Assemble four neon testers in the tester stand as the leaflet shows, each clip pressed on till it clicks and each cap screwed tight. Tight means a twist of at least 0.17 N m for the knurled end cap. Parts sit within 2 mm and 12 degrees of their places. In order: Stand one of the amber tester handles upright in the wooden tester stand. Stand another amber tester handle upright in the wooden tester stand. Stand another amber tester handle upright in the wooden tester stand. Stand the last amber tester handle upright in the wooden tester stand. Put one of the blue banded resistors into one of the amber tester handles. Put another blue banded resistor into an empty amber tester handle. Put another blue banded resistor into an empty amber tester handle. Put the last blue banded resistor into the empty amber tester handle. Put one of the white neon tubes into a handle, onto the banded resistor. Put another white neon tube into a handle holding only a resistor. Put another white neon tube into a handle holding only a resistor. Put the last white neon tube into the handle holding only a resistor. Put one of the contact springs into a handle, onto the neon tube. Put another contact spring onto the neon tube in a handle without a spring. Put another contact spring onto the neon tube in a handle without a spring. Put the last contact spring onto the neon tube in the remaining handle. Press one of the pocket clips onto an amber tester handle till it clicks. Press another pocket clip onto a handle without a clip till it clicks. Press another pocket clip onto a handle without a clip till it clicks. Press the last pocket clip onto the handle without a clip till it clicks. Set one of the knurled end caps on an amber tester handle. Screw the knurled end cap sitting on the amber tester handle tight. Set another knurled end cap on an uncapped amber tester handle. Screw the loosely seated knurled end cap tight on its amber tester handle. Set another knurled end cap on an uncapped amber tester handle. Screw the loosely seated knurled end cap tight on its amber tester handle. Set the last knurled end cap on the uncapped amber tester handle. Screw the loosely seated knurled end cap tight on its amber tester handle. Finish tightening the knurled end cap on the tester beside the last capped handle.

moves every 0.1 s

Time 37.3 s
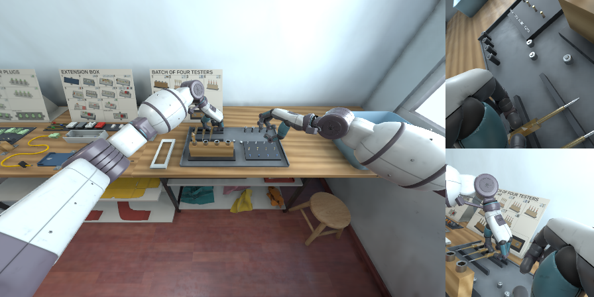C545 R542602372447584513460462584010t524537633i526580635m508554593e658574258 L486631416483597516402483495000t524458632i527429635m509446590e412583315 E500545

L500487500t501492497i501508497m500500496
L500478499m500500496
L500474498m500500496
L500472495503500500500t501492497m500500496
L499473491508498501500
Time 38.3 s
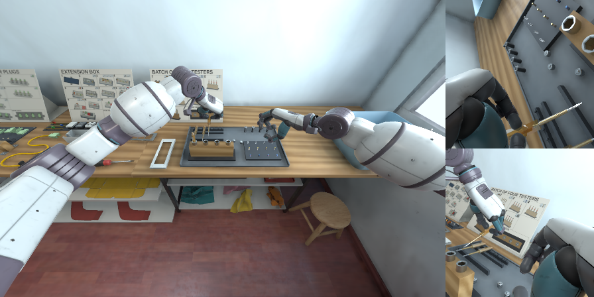C545 R542601372447584513460462584010t524537633i526580635m508554593e658574258 L484603406474581552404483478000t524458633i527429636m509446580e389581306 E500545

L498463472531494504500
L498467470531494504500
L498472466532493504500
L498478459532493504500
L499484452531493504500
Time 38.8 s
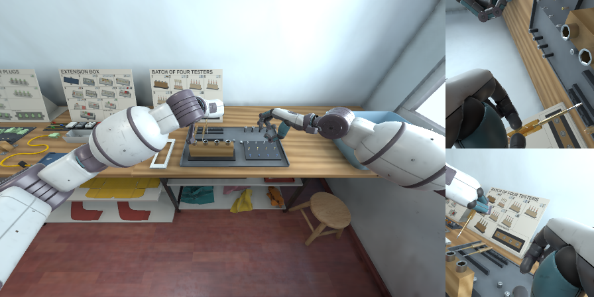C545 R542601372447584513460462584010t524537633i526580635m508554593e658574258 L482585391463542583408495461000t524458633i527429636m509444579e379589294 E500545

L499490452529493504500
L500496459527493504500
L500501469522494503500
L500505478514496503500
L499507486e500510490
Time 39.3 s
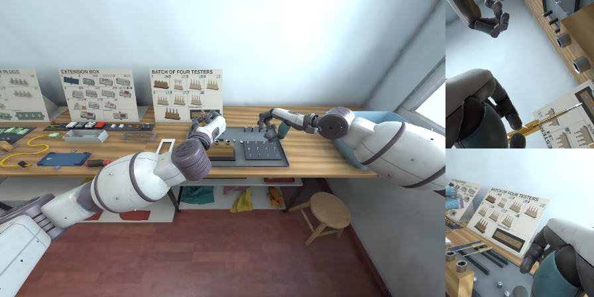C545 R542601372447584513460462584010t524537633i526580635m508554593e658574258 L482580373455507589412508454000t524457633i527429636m509444579e378604282 E500545

L499510494e499504494
L500510499e500503497
Le501503498
L500502501501500500500
hold
